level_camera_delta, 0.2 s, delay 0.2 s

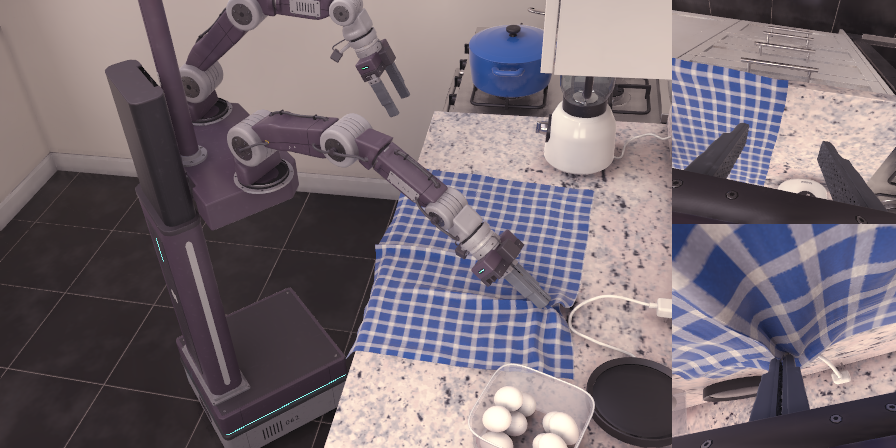R 305 1099 1084, 67 59 -46, 56 0 83, 2. L 63 947 1641, 41 90 -16, 36 0 93, 80. Camera 1139, -6 62 78, 100 10 0

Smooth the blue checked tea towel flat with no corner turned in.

R502488500497500495498 L500500500
